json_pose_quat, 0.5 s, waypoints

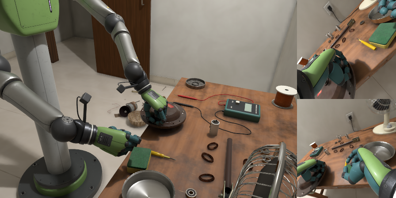R 731 -152 821, 8 86 -51, 100 -7 3, 5, tips 18 33 107, 18 61 108, 6 44 74, -10 40 66, -22 39 59. L 719 15 764, 9 0 -100, -100 4 -9, 1, tips 18 -34 106, 20 -57 109, 6 -44 66, -10 -42 59, -22 -40 54. Camera 1103 -648 1318, -47 73 -50, 84 54 1
{"right": {"position": [0.731, -0.152, 0.821], "rotation": [0.329, -0.630, -0.596, -0.373], "gripper": 0.005, "thumb": [0.018, 0.033, 0.107], "index": [0.018, 0.061, 0.108], "middle": [0.006, 0.044, 0.074], "ring": [-0.010, 0.040, 0.066], "little": [-0.022, 0.039, 0.059]}, "left": {"position": [0.719, 0.015, 0.764], "rotation": [0.031, -0.692, 0.721, -0.031], "gripper": 0.001, "thumb": [0.018, -0.034, 0.106], "index": [0.020, -0.057, 0.109], "middle": [0.006, -0.044, 0.066], "ring": [-0.010, -0.042, 0.059], "little": [-0.022, -0.040, 0.054]}}

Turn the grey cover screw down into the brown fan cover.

{"right": {"thumb": [0.018, 0.032, 0.107]}, "left": {"position": [0.718, 0.016, 0.765], "rotation": [0.040, -0.864, 0.502, -0.020], "gripper": 0.008, "thumb": [0.017, -0.031, 0.106], "index": [0.019, -0.063, 0.108], "middle": [0.006, -0.044, 0.073], "ring": [-0.010, -0.040, 0.063], "little": [-0.022, -0.040, 0.057]}}
